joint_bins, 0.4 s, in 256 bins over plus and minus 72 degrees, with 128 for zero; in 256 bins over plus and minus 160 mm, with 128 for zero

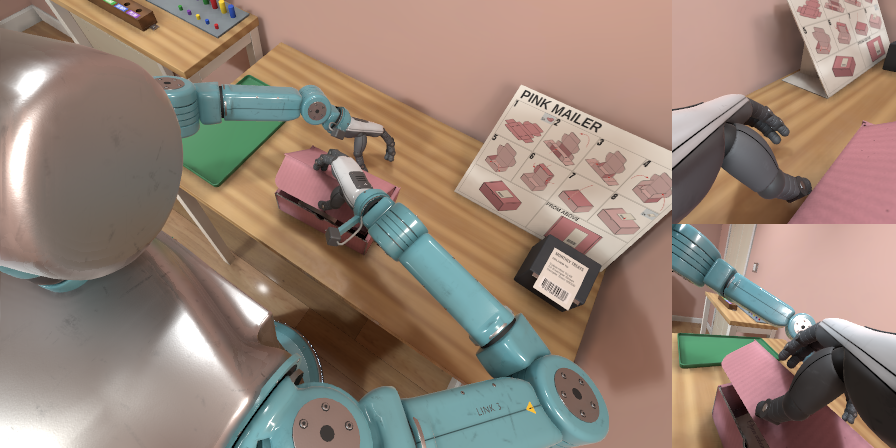R joints 66 49 -78 127 43 -28 53, 414 -3 984, -2 59 -81, 71 58 41, 60, tips 16 10 125, 21 85 125, 4 84 125. L joints 73 14 -84 55 92 -30 18, 615 -28 858, -18 -51 -84, -93 37 -3, 60, tips 15 -9 124, 22 -85 125, 4 -84 125. Torso joints 303. Base. Camera 112 -226 1553, 39 24 -89, 56 -83 2

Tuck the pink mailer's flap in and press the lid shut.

113 128 131 120 113 148 123 159 127 128 127 128 128 128 128 128 128 129 130 126 132 125 130 133 162 128 128 128 128 128 128 128 128 128 128 128 128 128
